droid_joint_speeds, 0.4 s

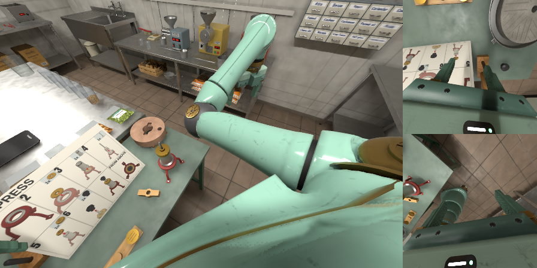R joints 70 -23 56 104 34 162 37, 430 -374 350, 0 0 -100, 0 -100 0, 110. L joints 59 95 -82 122 102 -80 -109, 285 445 212, -1 -1 -100, -32 95 -1, 66. Torso joints 452. Base. Camera 100 -33 682, 55 -27 -79, -44 -90 0

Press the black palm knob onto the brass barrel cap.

[0.00, 0.00, 0.00, 0.00, 0.00, 0.00, 0.00, 0.00, -0.19, 0.18, -0.20, -0.58, 0.03, 0.59, -0.29, 0.40, 0.000, 0.000, 0.000, 0.000]
